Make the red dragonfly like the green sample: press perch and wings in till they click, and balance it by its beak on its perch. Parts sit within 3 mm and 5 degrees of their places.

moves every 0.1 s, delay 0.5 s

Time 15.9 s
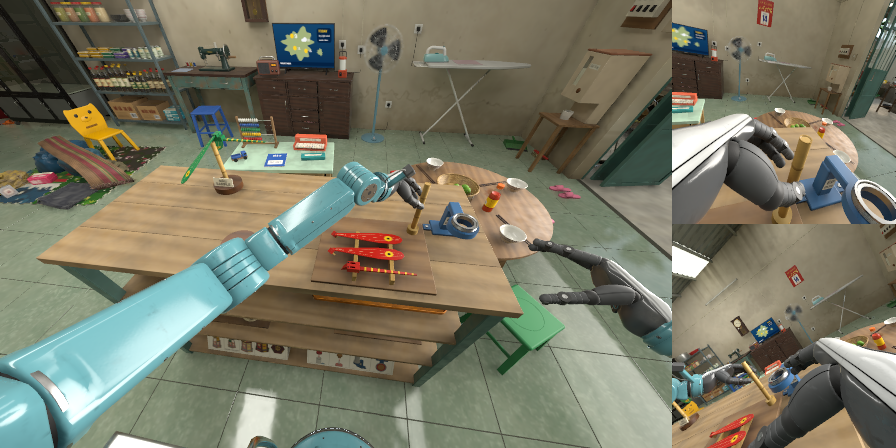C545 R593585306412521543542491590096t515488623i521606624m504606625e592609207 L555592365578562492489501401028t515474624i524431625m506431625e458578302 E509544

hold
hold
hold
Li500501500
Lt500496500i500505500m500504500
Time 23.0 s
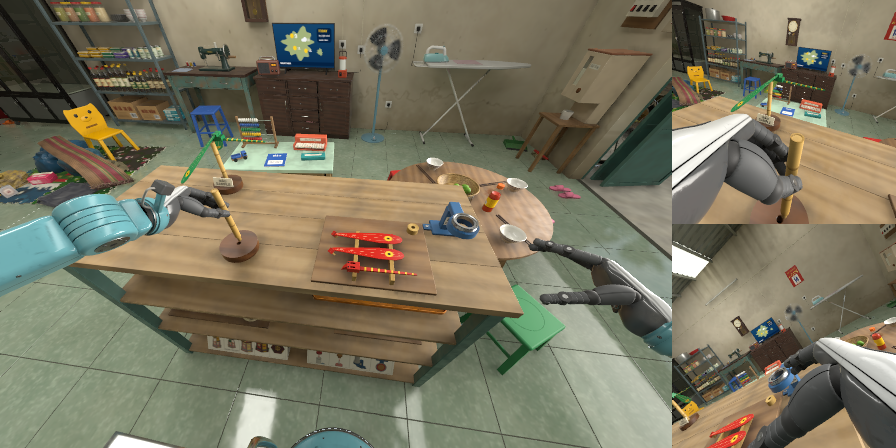C545 R593585306412521543542491590096t515488623i521606624m504606625e592609207 L434587351561568540554501416008t515468624i525445626m506443625e369559257 E509544

hold
L500499500499500501500
hold
hold
hold
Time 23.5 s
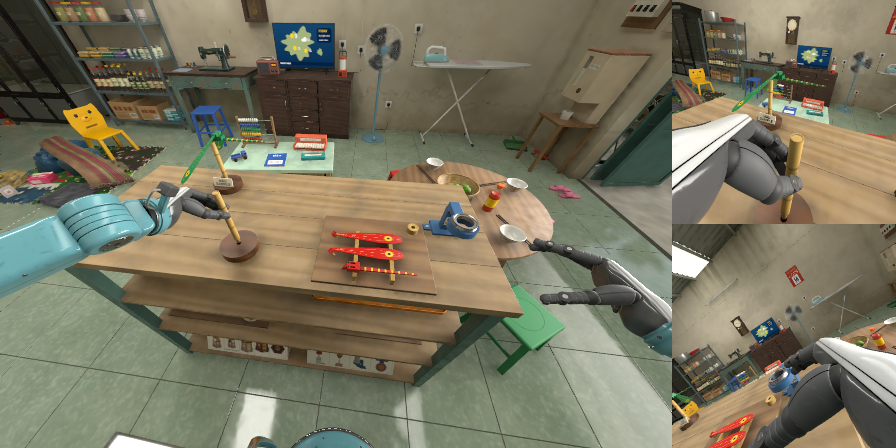C545 R593585306412521543542491590096t515488623i521606624m504606625e592609207 L433588351560570539554500416008t515468624i525445626m506443625e369560257 E509544

L500501500
L500502500
L500504500
L500505500
L500506500
L500506500
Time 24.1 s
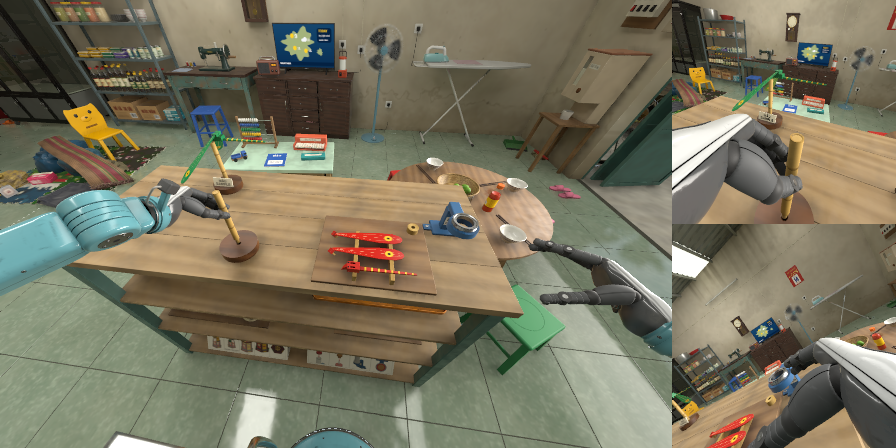C545 R593585306412521543542491590096t515488623i521606624m504606625e592609207 L433588351559571538554500416008t515468624i525445626m506443625e369560258 E509544

L500506500
L500506500
L500505500
hold
L500501500
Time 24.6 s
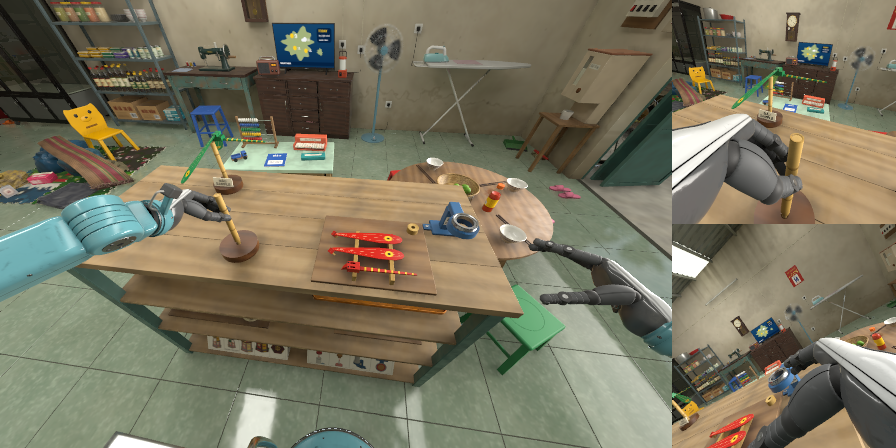C545 R593585306412521543542491590096t515488623i521606624m504606625e592609207 L433591351559571538554500416008t515468624i525445626m506443625e369561257 E509544

hold
hold
Lt501492498i498506498m500502499
Lt500497499i499502499m500501499
Lt500501500i500499500m500499500
